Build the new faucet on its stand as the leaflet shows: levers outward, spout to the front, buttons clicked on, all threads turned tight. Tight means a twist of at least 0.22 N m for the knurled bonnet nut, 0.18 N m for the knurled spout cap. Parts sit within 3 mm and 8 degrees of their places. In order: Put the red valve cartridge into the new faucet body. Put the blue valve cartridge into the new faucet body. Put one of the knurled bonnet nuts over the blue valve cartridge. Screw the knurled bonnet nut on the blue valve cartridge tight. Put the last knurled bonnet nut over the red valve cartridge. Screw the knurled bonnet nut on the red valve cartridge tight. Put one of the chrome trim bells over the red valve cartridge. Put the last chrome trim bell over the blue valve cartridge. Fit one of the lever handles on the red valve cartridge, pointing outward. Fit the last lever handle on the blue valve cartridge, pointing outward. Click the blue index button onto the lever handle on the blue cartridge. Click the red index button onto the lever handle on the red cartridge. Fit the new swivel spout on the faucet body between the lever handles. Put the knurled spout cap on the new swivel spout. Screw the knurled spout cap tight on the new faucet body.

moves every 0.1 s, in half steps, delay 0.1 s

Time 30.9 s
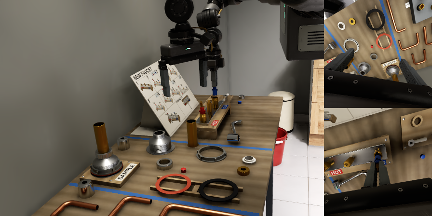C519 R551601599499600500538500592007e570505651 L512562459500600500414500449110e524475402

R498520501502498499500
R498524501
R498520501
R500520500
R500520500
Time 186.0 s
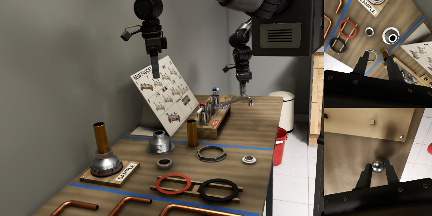C519 R593630642499600500493500600031e631522672 L491561507500600500492500600042e482473450

R490458366499416498500e396498477
R487458366500416497500e373496470
R478456370500414497500e352496450
R463456374500412500500e344492434
R445454383500408500500
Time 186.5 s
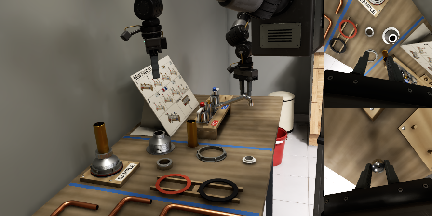C519 R588620611500600500430500572031e601522663 L491561507500600499492501600042e482473451

R428452391500406500500
R409452406500408500500
R398454417499412498500
R389458429500416500500
R384458436500416500500e429450426
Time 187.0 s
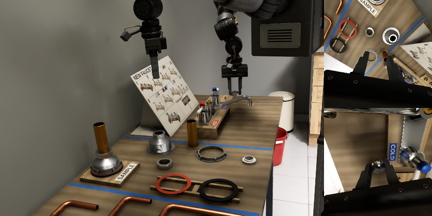C519 R567609589500600500400500505031e573513643 L490561507500600500492500600042e482473451

R383458441500420500500e440448430
R390460446498424501500e450452430
R409472455498436501500
R430486466498452501500
R461506482500472500500
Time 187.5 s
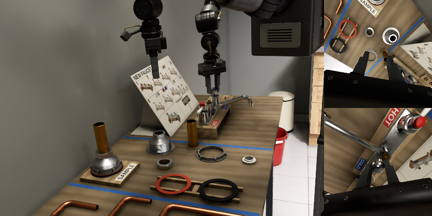C519 R544602577500600500413500451031e561504628 L490561507500600500492500600042e482473451

R482518494
R497522500501496502500
R500516500
hold
hold
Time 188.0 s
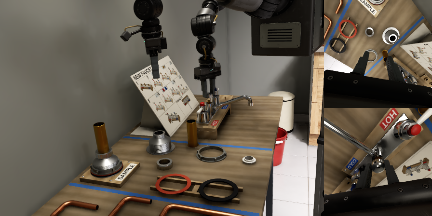C519 R541605576500600500416500446031e560506625 L491561507500600500492500600042e482473451

hold
hold
R501510502
R503518500
R503524500
R503520500
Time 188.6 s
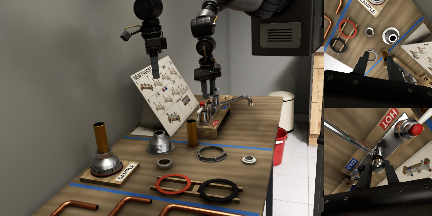C519 R541607576500600500416500446031e560509625 L491561507500600500492500600042e482473451

R501518502
R500514500
hold
hold
R501504502500548500500
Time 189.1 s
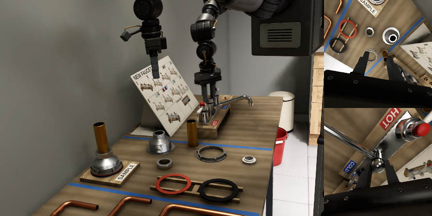C519 R541610576500600500416500446031e560511625 L491561507500600500492500600042e482473450

R501504502499596498500
R501504502499628498500
R501504502500632500500
R501504502500632500500e505516506
R501504502500632500500e500502500
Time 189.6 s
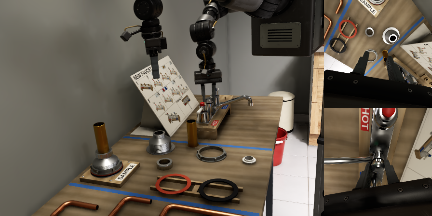C519 R541610576500600500401500513031e561515627 L491561507500600500492500600042e482473450

R503504500500632500500
R503504500500632500500e499496498
R503504500500632500500
R503504500499634498500e502506503
R503504500499634498500e500500500
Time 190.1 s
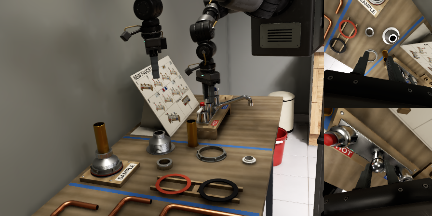C519 R541611576500600500474500596031e561516627 L491561507500600500492500600042e482473451

R503504500499634498500
R503504500500632500500e500500500
R503504500500632500500e499500498
R503504500500634500500
R503504500499632498500e500500500
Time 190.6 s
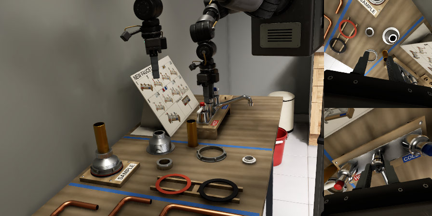C519 R541611576499600500573500569031e561516627 L491561507500600500492500600042e482473451

R503504500499632498500e500500500
R503502500499634498500
R503502500499634498500e499498498
R503502500499634498500
R503502500499634498500e501502502
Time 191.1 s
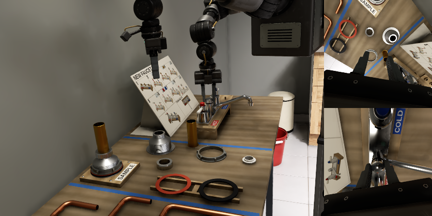C519 R541611576500600500598500480031e562516627 L490561507500600500492500600042e482473451

R503502500499626498500e500500500
R503502500499600498500
R503502500500570500500
R503502500500550500500
R503502500499544498500e501504502
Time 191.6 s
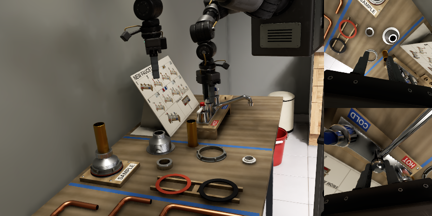C519 R541611576499600500544500410031e562516627 L491561507500600500492500600042e482473450

R503502500499544498500
R503502500499540498510
R503502500500526500509
R503502500500512500500
hold
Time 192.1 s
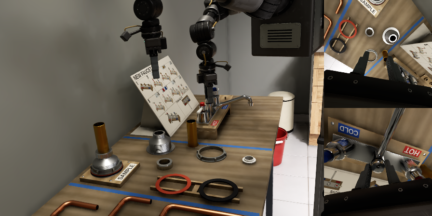C519 R541611576500600500513500401040e562518627 L491561507500600500492500600042e482473450

R500500500499492498500
R500500500500450500500
R500500500500402500500
R500500500500372500500e490472487
R500500500500364500500
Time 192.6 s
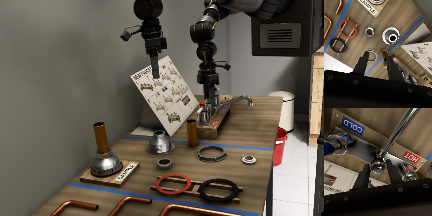C519 R541611576500600500550500413040e561515627 L491561507500600500492500600042e482473450

R500498500501364502500
R500500500500362500500
R500500500500362500500e490470487
R500500500500362500500
R502500499501362502500
